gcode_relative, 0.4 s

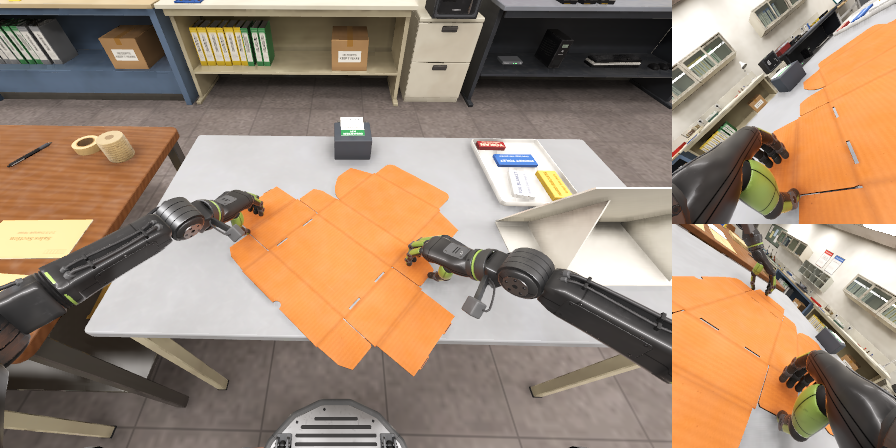R 431 -196 799, 19 16 -97, 71 66 25, 36, tips 4 25 122, 21 77 125, 4 76 125, -12 77 122, -28 79 109. L 577 218 802, 23 -10 -97, -88 39 -25, 44, tips 14 -18 124, 21 -76 125, 4 -76 125, -12 -77 122, -28 -79 109. Base. Head 0 50. Camera 98 0 1364, 64 0 -77, 0 -100 0

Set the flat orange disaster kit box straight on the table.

T1 G91 G1 X1.1 Y0.0 Z-0.6 A0.0 B0.0 C0.0 S47.1
T1 M100 (thumb) 9.6 -6.3 1.4
T2 G91 G1 X1.1 Y0.1 Z-0.8 A0.0 B0.0 C0.0 S50.4
T2 M100 (thumb) 1.4 0.7 0.6
M100 (base) -5.2 0.2 0.0
